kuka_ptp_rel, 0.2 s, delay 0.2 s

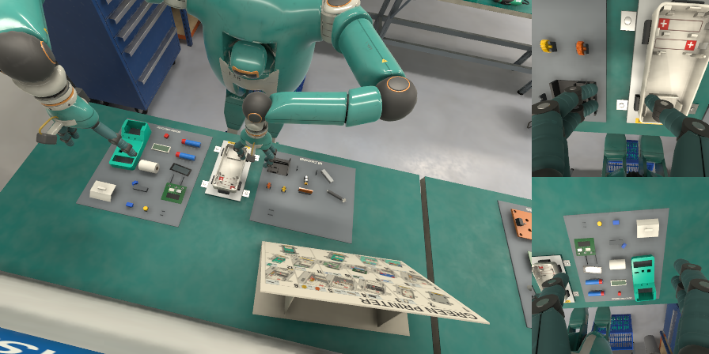R joints 119 68 -89 83 -71 90 -50, 553 -257 234, 0 0 -100, -1 -100 0, 126, tips 0 -75 146, 12 74 147, -12 74 147. L joints 103 52 -86 118 -92 78 -2, 398 86 64, 0 2 -100, 0 -100 -2, 59, tips 0 40 146, 12 -36 147, -12 -36 147. Torso joints 441. Base. Camera 815 155 761, -46 -3 -89, -21 98 8

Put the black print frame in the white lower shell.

R: PTP_REL {A1 0.41, A2 0.18, A3 0.14, A4 0.12, A5 0.02, A6 0.26, A7 0.10}
L: PTP_REL {A1 0.24, A2 4.95, A3 -1.82, A4 3.62, A5 -0.63, A6 -1.18, A7 -1.17}
L: GRIP(48.7)
L: SET_thumb({thumb_x 0.0, thumb_y 0.4, thumb_z 0.0})
SET_torso({t1 -1.6})
